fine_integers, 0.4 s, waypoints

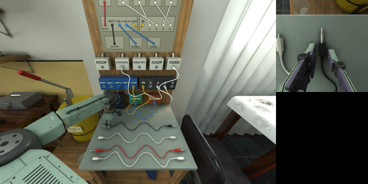R 678 218 27, 0 24 -97, 100 0 0, 25. Base. Head 0 33. Camera 245 0 579, 84 0 -54, 0 -100 0
67805,21765,2700,-20956,-20897,-2513,2473,0,0,0,0,5700

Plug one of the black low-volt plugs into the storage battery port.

67805,21765,2200,-20970,-20894,-2514,0,5,0,0,12,5700
